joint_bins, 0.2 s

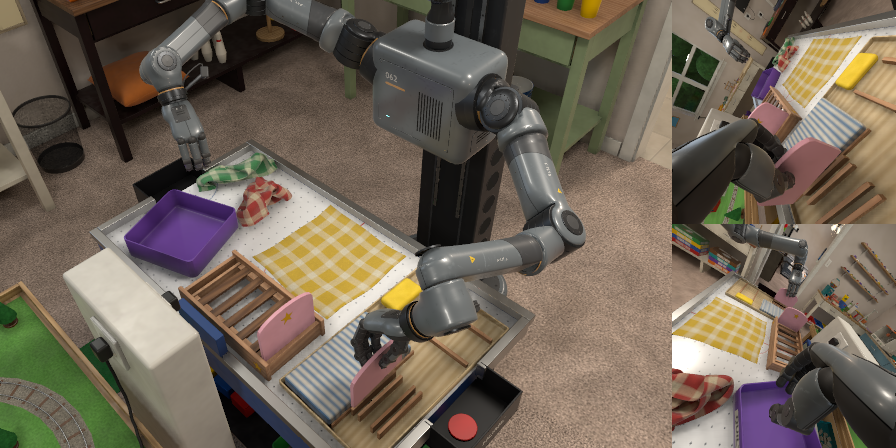R joints 104 94 -114 90 -33 62 107, 540 -298 204, -1 0 -100, 37 93 0, 24, tips 17 26 123, 25 67 125, 6 67 124, -14 67 121. L joints 41 58 -14 82 96 -88 -78, 632 339 131, 30 0 -95, 2 100 1, 4, tips 17 -37 123, 24 -57 124, 6 -58 124, -13 -56 121. Torso joints 511. Base. Camera 1115 751 1070, -50 -52 -69, -70 72 -4

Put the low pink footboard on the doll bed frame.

128 128 128 128 128 128 128 64 128 128 128 128 128 128 128 128 128 128 128 128 140 132 127 133 133 122 142 0 129 127 128 128 128 128 128 128 128 128 128 128 128 128 128 128
